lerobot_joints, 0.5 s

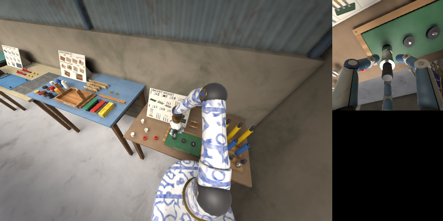R joints 6 51 22 107 -36 31 -159, 492 89 124, -2 0 -100, -94 -33 2, 44, tips 0 -30 147, 26 15 147, -26 15 147. Torso joints 575. Base. Camera 18 153 918, 66 2 -75, 2 -100 0
{"j1.pos": 6.2, "j2.pos": 50.9, "j3.pos": 22.5, "j4.pos": 106.7, "j5.pos": -35.8, "j6.pos": 30.7, "j7.pos": -158.9, "grip.pos": 31, "thumb_x.pos": 0.0, "thumb_y.pos": -29.9, "thumb_z.pos": 146.8, "index_x.pos": 25.9, "index_y.pos": 15.1, "index_z.pos": 146.6, "middle_x.pos": -25.9, "middle_y.pos": 15.1, "middle_z.pos": 146.6, "t1.pos": 575.4, "forward.pos": 0.0, "left.pos": 0.0, "turn_left.pos": 0.0}

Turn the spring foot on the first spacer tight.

{"j1.pos": 8.0, "j2.pos": 51.5, "j3.pos": 24.7, "j4.pos": 106.7, "j5.pos": -38.7, "j6.pos": 31.4, "j7.pos": -162.8, "grip.pos": 29, "thumb_x.pos": 0.0, "thumb_y.pos": -26.9, "thumb_z.pos": 146.8, "index_x.pos": 23.9, "index_y.pos": 13.1, "index_z.pos": 146.6, "middle_x.pos": -23.9, "middle_y.pos": 14.1, "middle_z.pos": 146.5, "t1.pos": 576.0, "forward.pos": -0.2, "left.pos": -0.1, "turn_left.pos": 0.0}
